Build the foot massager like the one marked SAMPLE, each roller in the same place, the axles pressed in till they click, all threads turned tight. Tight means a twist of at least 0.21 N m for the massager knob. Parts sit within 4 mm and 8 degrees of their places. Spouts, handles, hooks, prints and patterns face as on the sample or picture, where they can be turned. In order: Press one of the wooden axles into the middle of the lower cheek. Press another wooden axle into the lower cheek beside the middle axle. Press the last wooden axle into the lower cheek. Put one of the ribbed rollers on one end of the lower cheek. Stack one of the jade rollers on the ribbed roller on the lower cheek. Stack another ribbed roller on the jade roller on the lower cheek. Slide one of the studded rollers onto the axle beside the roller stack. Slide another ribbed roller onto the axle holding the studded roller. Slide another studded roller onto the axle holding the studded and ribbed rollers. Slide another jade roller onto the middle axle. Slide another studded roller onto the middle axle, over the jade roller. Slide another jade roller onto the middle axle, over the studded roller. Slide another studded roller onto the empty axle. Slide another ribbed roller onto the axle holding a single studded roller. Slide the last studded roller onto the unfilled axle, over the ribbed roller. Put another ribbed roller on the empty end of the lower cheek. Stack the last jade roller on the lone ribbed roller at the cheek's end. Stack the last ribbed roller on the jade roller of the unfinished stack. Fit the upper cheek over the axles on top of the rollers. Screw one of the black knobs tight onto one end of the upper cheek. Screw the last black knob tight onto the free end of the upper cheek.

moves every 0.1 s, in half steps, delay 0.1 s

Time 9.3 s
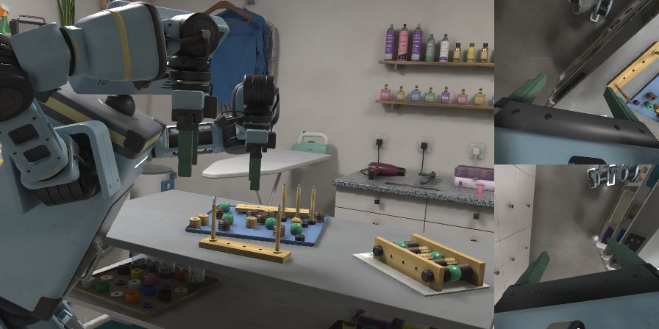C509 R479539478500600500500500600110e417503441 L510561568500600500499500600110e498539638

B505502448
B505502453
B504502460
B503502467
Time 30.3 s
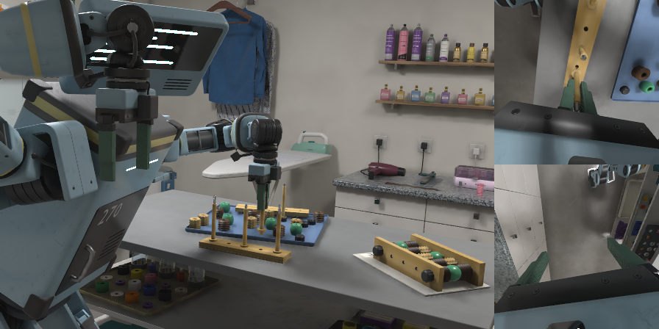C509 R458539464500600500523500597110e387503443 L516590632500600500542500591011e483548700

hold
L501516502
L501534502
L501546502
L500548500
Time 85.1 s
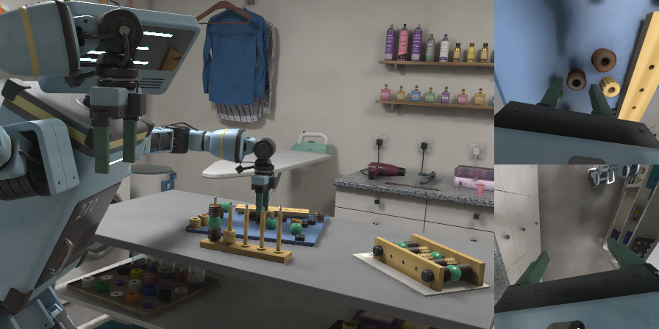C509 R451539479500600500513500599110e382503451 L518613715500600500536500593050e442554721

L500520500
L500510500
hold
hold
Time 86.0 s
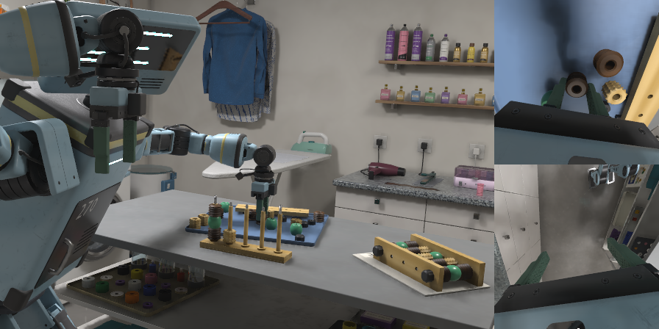C509 R451539479500600500513500599110e382503451 L518618715500600500536500593038e442555721

L499484498
L497466492
L490448472
L482438447
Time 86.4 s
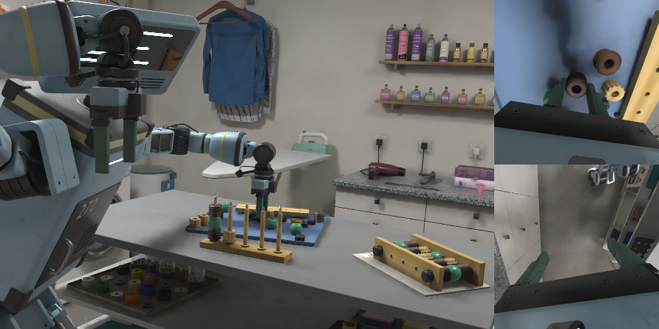C509 R451539479500600500513500599110e382503451 L518615715500600500536500593038e442554721

L473440423498502501500
L468444409498504501500
L467450406
L467452406501504502500
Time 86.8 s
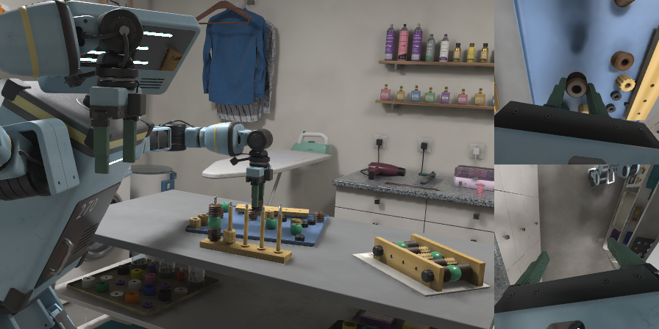C509 R451539479500600500513500599110e382503451 L513602700500600500537500593038e439552722

L466452404
L466452404498504501500
L466452404498504501500e531488487
L466452402
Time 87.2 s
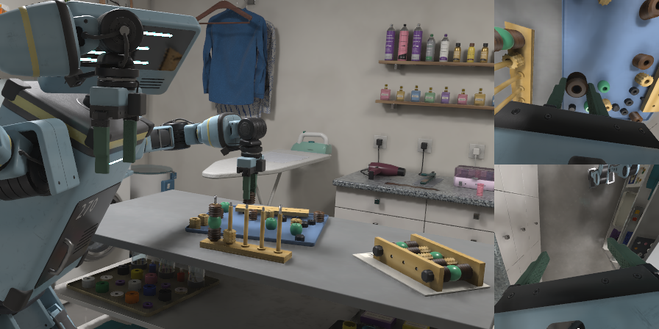C509 R451539479499600500513500599110e382503451 L506592679501600501539499592038e443551721

L468452401499504503500
L468454403
L468456407
L470462415500502500500
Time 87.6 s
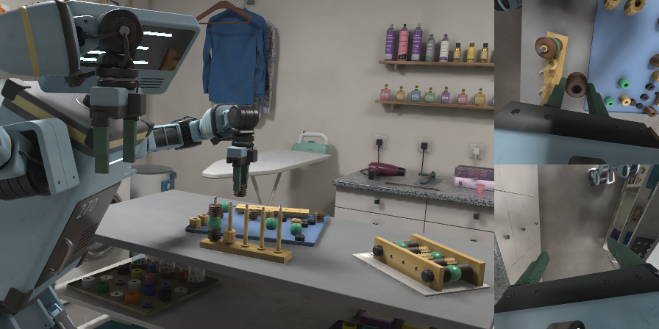C509 R451539479499600500513500599110e382503451 L499582658500600500541500591038e453548716

L477476434e541482471
L485490457e525486481
L493504479
L498514494
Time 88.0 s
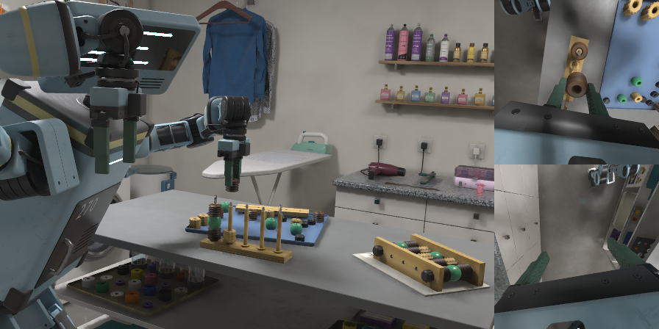C509 R451539479499600500513500599110e382503451 L494576644500600500542499591038e462545709

L500516500
L500514500
L500510500
L500506500
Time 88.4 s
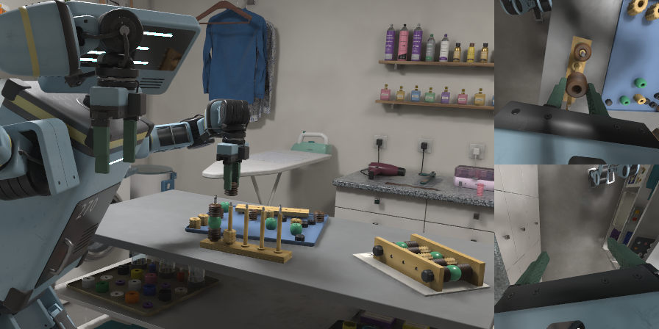C509 R451539479500600500513500599110e382503451 L494579643500600500542500591038e462546709

hold
hold
hold
L503512501
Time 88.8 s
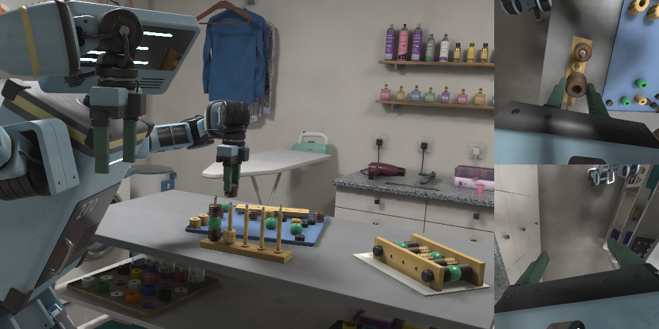C509 R451539479500600500513500599110e382503451 L494580643500600500542500591038e462547709

L503524503
L501532502
L500532500
L500534500
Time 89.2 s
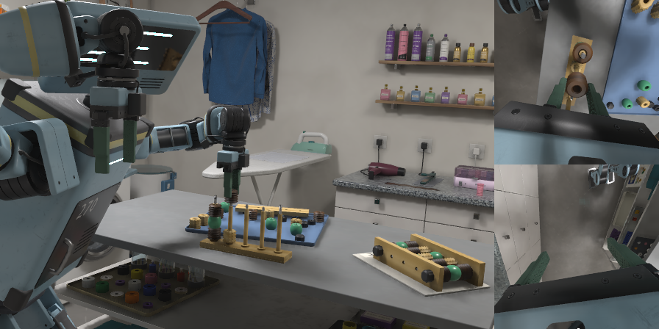C509 R451539479500600500513500599110e382503451 L494585643500600500542500591038e461548710

L500538500
L500546500
L500554500
L500556500
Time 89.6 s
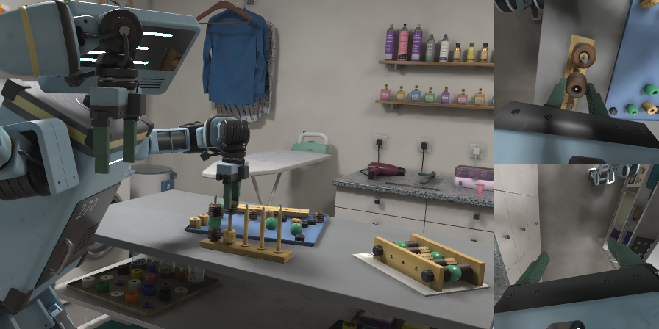C509 R451539479500600500513500599110e382503451 L494594643500600500542500591038e460552711

L500552500
L500538500
L500524500
L500512500
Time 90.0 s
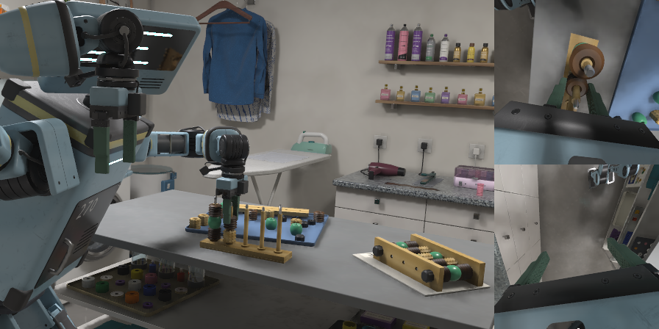C509 R451539479500600500513500599110e382503451 L494604643500600500542500591038e459555711

hold
hold
hold
L500498500500500500512
hold
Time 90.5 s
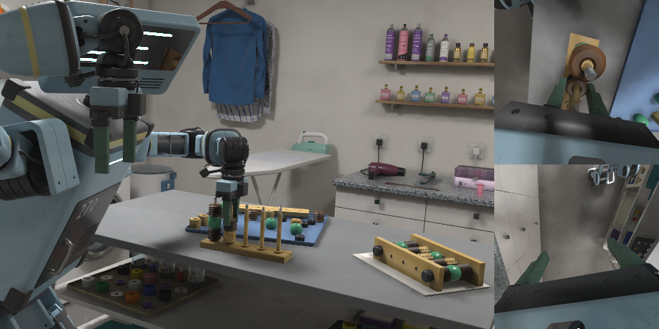C509 R451539479500600500513500599110e382503451 L494605643500600500542500591038e459556711

hold
hold
L500490500
L500474500
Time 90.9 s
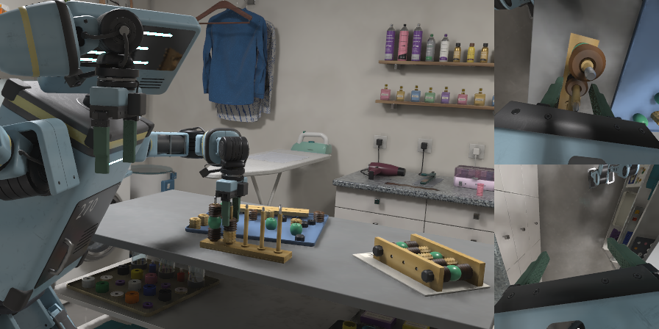C509 R451539479500600500513500599110e382503451 L494604643500600500542500591050e459556711

L500448500
L500424500e506468498
L498414501
L497424503
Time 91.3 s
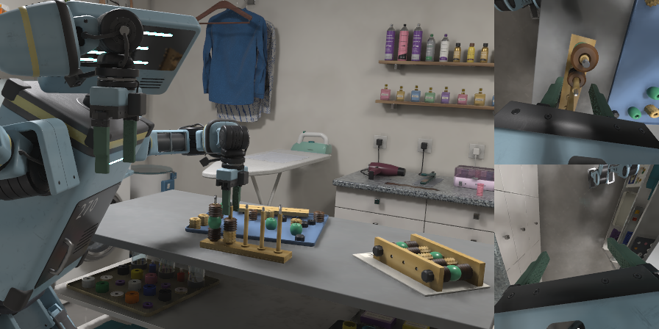C509 R451539479500600500513500599110e382503451 L494594643500600500542500591050e460552711

L491446516501504502500
L481466532500508500500
L469484551500518500500
L456498568500528500500
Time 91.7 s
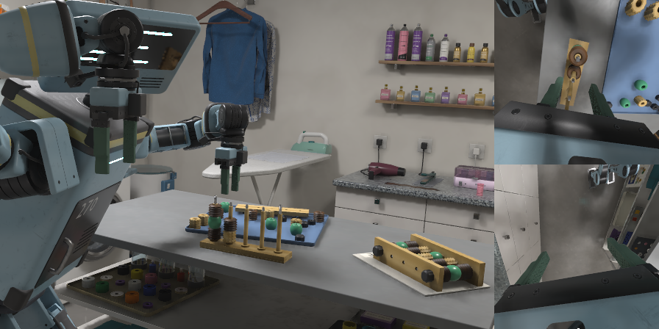C509 R451539479499600500513500599110e382503451 L492581647500600500545500589050e458548712

L451514578500534500500
L450528581500536500500
L452540576500536500500
L455548573500536500500
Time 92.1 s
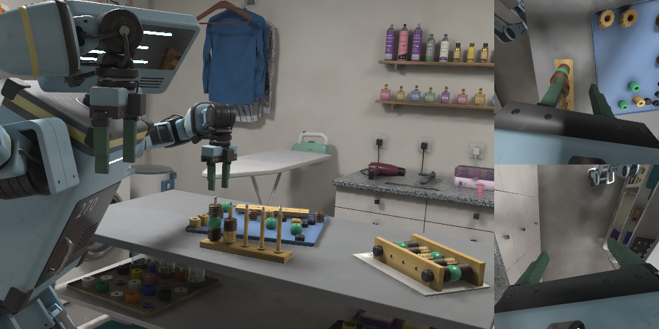C509 R451539479500600500513500599110e382503451 L482584662500600500564500577050e438548722

L457552572500536500500
L457554570500538500500e393494510
L457554570502536499500e399494501
L458554568502530499500e404494497
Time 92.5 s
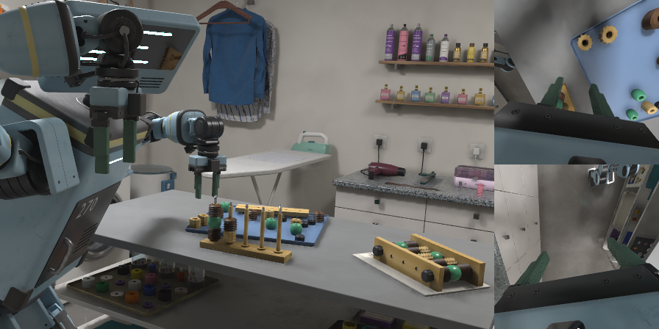C509 R451539479500600500513500599110e382503451 L472595678500600500582500557050e413546727

L463550557500522500500
L476542540
L485534524
L495522510502500499500
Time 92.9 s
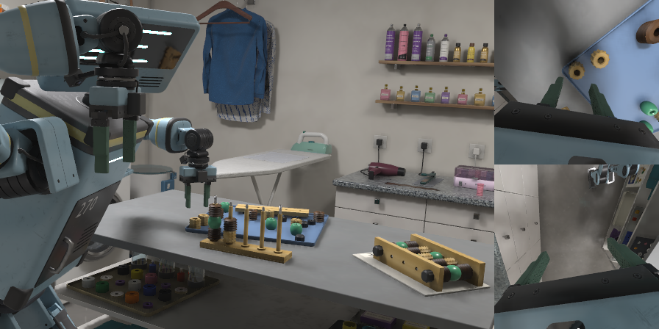C509 R451539479500600500513500599110e381502451 L464605690500600499591500543050e397545726

L501514502
L500510500
L500506500
hold
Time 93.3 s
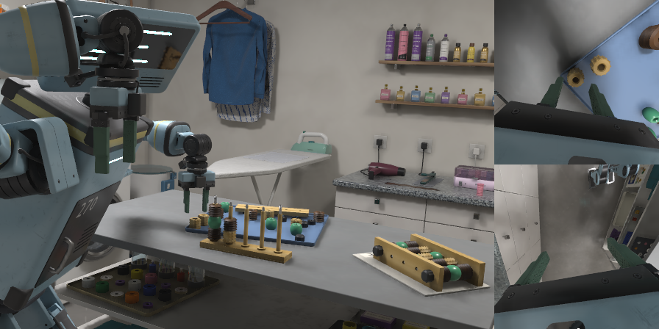C509 R451539479500600500513500599110e381502451 L464609691500600500591500542050e396544726

hold
L499510498
L499522496
L499532496
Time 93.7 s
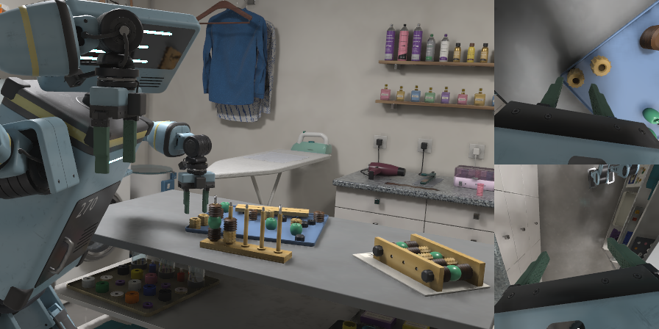C509 R451539479500600500513500599110e381502451 L464610691500600500590500543050e396544726

L499536498
L500530500
L500520500
L500510500
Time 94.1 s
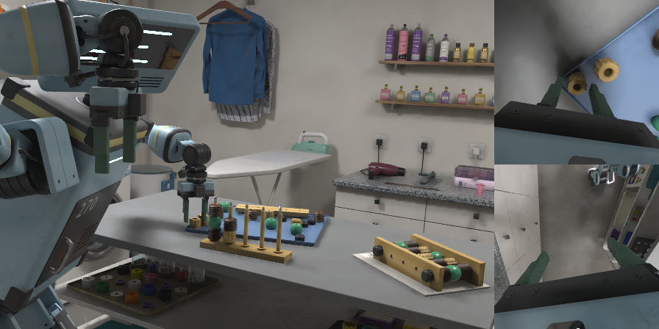C509 R451539479500600500513500599110e381502451 L463617691500600500591500542050e398544726

hold
hold
L500500500500500500475
hold
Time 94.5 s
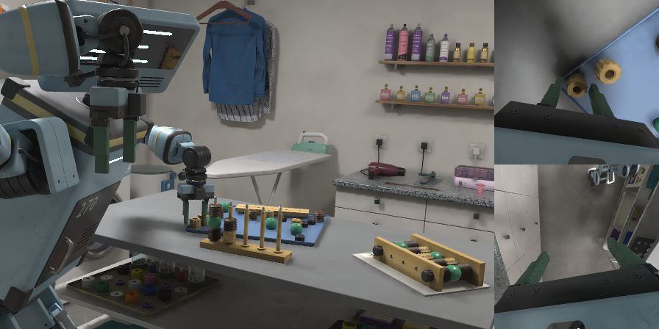C509 R451539479500600500513500599110e381502451 L463618691500600500591500542050e398544726

hold
hold
L500498500
L499482498
L504464494e496506499
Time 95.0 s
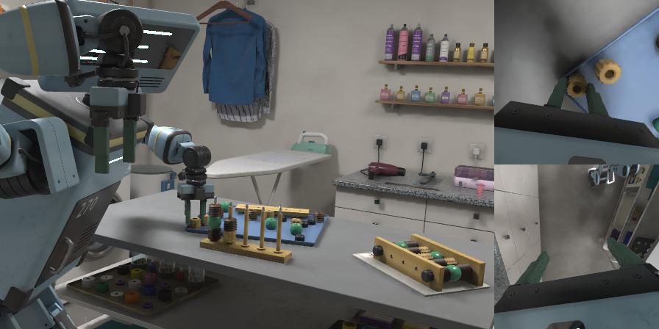C509 R451539479500600500513500599110e381502451 L463618691500600500591500543037e398544726

L514444478500496500500e513512502
L526428459500492500500
L537426443500480500500
L542432432499468503500
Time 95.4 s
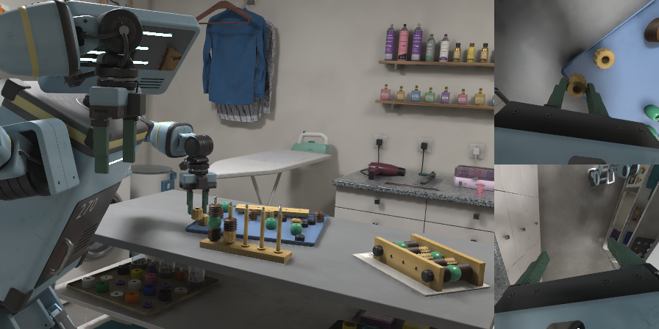C509 R451539479500600500513500599110e382503451 L466607686501600500589499545037e401545726

L543436430499462503500
L545434427500462500500
L545436427500462500500
L545438429500462500500
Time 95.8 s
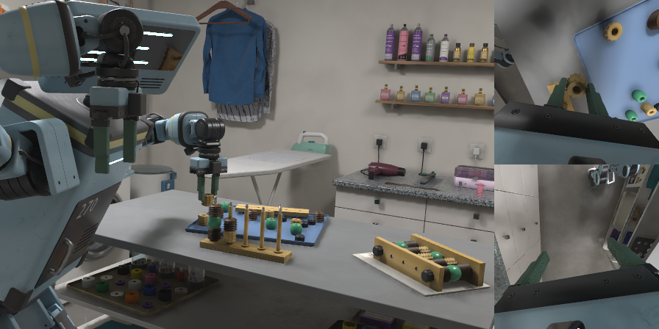C509 R451539479500600500513500599110e382503451 L477591669500600501572499569037e429548725

L546440427500462500500
L546442427500462500500e611486453
L548450424498466501500e601482448
L545464427498474501500e587482446
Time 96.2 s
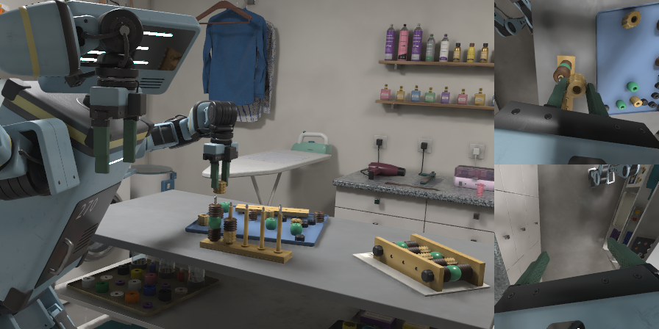C509 R451539479499600500513500599110e382503451 L486579656500600501553500585037e448547718

L535488443500484500500
L524506464
L512516485
L503520497
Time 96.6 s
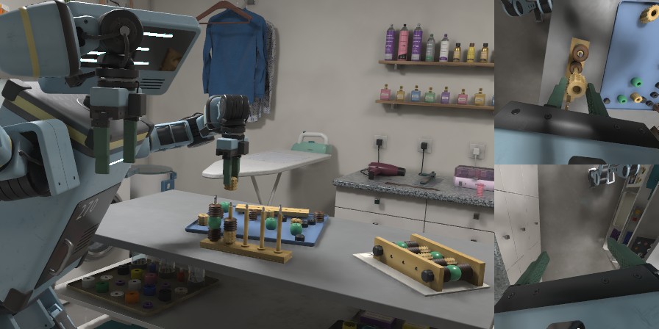C509 R451539479499600500513500599110e382503451 L494575644500600500542500591037e462545709

L500516500
L500512500
L498510501
L498506501
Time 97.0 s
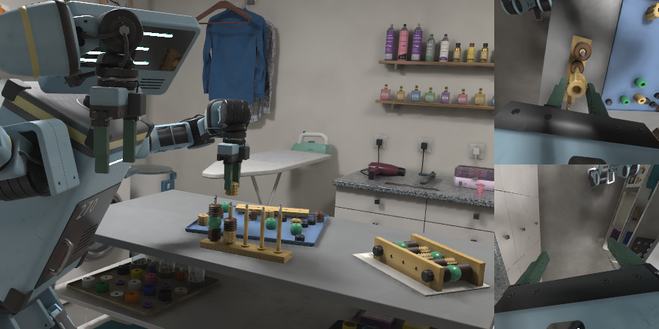C509 R451539479500600500513500599110e382503451 L494579643500600500542500591037e462546709

L500502500
hold
hold
hold
L501514502
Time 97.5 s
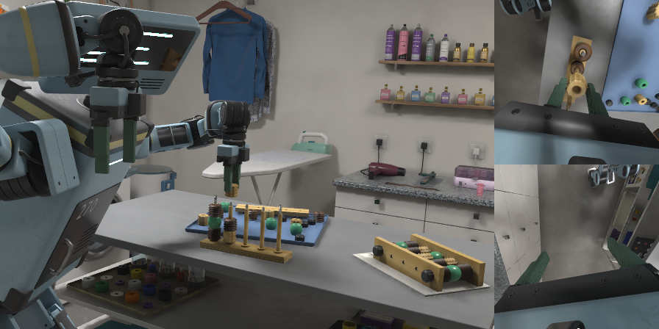C509 R451539479500600500513500599110e382503451 L494580643500600500542500591037e462547709

L501530502
L499538503
L500540500
L500544500
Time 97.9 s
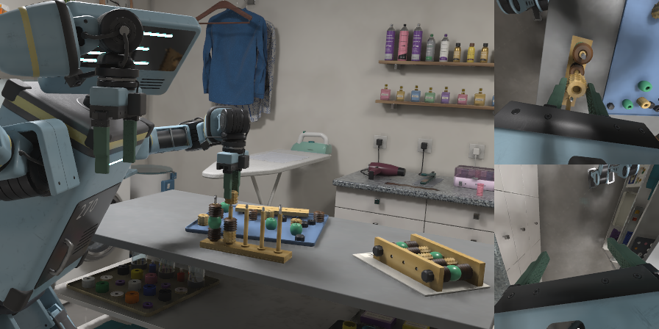C509 R451539479500600500513500599110e382503451 L494586643500600500542500591037e461549710

L500546500
L500540500
L500528500
L500514500
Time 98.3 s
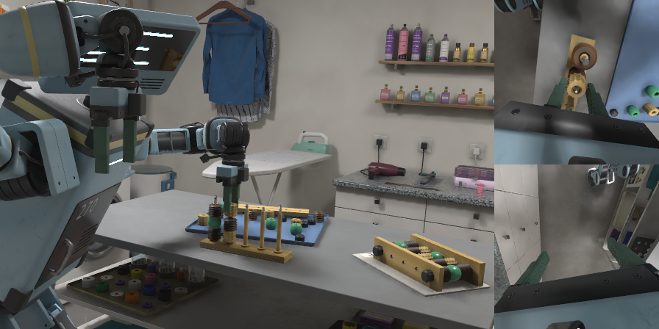C509 R451539479500600500513500599110e382503451 L494595643500600500542500591037e460552711

L500504500
hold
hold
L500500500500500500513
hold
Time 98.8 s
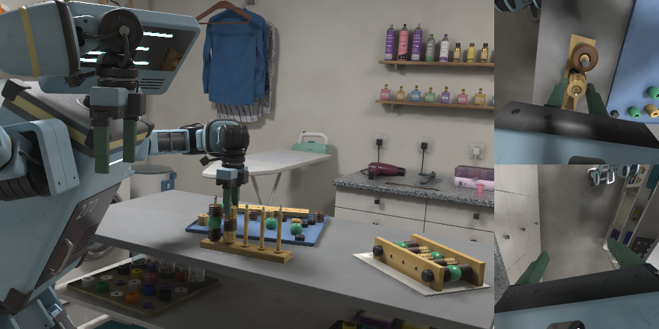C509 R451539479500600500513500599110e382503451 L494596643500600500542500591038e460553711

hold
hold
L500490500
L500474500
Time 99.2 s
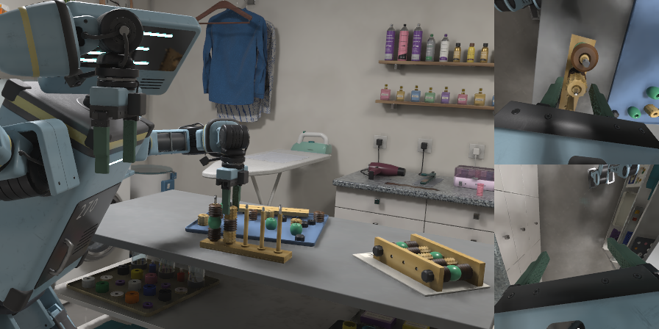C509 R451539479500600500513500599110e382503451 L494595643500600500542500591050e460553711

L506458504
L515446512
L528456524
L542482536e493488505
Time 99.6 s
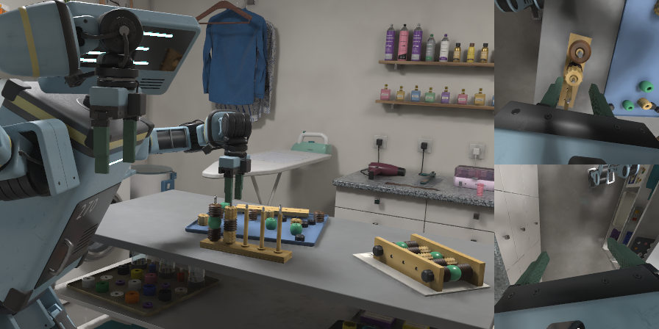C509 R451539479500600500513500599110e382503451 L496586645500600500542500591050e461550711

L557508548500502500500
L569522559500504500500
L575532565500504500500
L577534564
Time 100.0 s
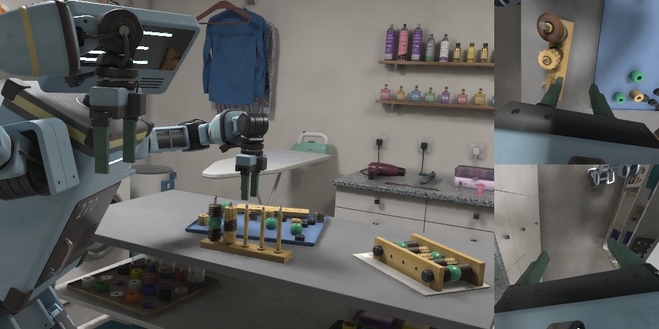C509 R451539479500600500513500599110e382503451 L509588656499600500544501590050e459550712

L577536564501504497500
L577536564
L577536564499504498500
L577536564500504500500
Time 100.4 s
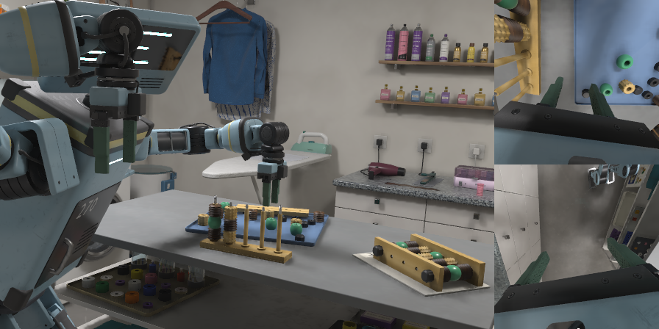C509 R451539479500600500513500599110e382503451 L525596670500600500546500589050e460553711

L577536562502504499500e529504475
L574536559e531502472
L561534549501502497500
L544532535
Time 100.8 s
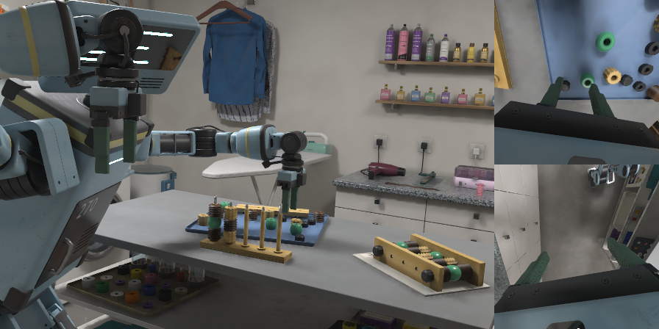C509 R451539479499600500513500599110e382503451 L542604685499600500548501588050e468555704

L526524521
L511520507
L502514499
L500510500
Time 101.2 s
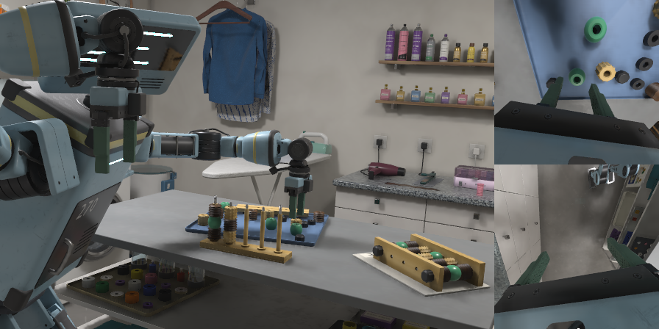C509 R451539479500600500513500599110e382503451 L545609687499600500548500588050e470556702

L500506500
hold
hold
hold
L503518501
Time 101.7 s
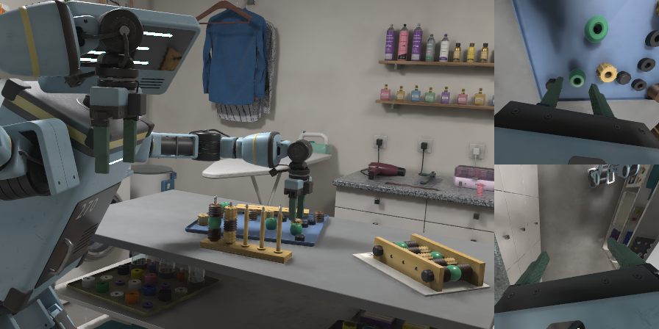C509 R451539479500600500513500599110e382503451 L545610687500600500548500588050e470556702

L504536501
L502542499
L500532500
L500518500
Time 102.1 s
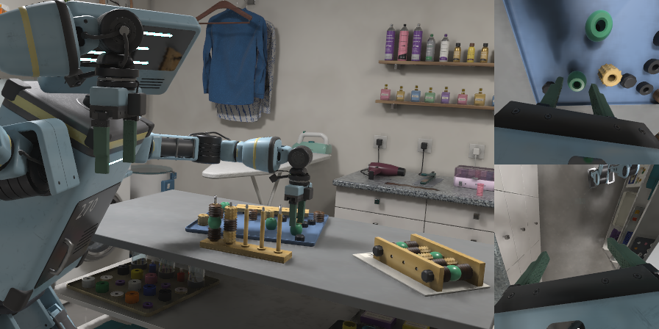C509 R451539479500600500513500599110e382503451 L546616687500600500548500588050e470559701

hold
hold
hold
L500500500500500500475
hold
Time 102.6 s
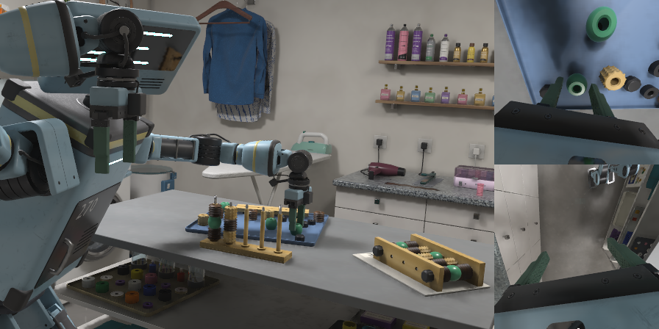C509 R451539479500600500513500599110e382503451 L546618687500600500548500588049e470560701

hold
hold
L500490500
L499474498
